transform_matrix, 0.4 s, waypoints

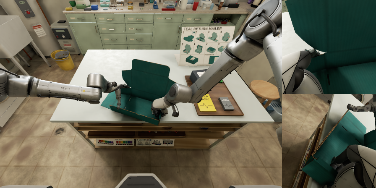R 493 -118 821, 0 -25 -97, 33 91 -24, 6, tips 17 41 131, 25 62 133, 6 64 132, -11 65 130. L 586 94 848, -31 -43 -84, -95 22 24, 104, tips 6 40 114, 25 -142 112, 7 -143 113, -11 -143 108. Base. Head 0 50. Camera 128 0 1451, 64 0 -77, 0 -100 0
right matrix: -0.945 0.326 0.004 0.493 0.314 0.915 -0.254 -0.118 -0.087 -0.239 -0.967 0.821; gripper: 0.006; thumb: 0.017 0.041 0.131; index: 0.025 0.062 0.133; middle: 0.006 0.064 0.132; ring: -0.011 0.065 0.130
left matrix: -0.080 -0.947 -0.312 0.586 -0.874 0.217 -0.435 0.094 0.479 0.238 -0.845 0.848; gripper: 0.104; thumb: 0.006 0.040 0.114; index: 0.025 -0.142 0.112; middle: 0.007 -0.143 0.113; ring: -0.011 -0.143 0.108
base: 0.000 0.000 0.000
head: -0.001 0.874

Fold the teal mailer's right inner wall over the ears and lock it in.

right matrix: -0.945 0.327 0.016 0.494 0.317 0.927 -0.200 -0.115 -0.081 -0.184 -0.980 0.822; gripper: 0.007; thumb: 0.017 0.040 0.132; index: 0.025 0.063 0.134; middle: 0.006 0.065 0.133; ring: -0.011 0.066 0.130
left matrix: -0.095 -0.954 -0.284 0.588 -0.869 0.218 -0.444 0.095 0.485 0.204 -0.850 0.839; thumb: 0.008 0.024 0.126; middle: 0.007 -0.142 0.112
base: 0.001 -0.001 0.000
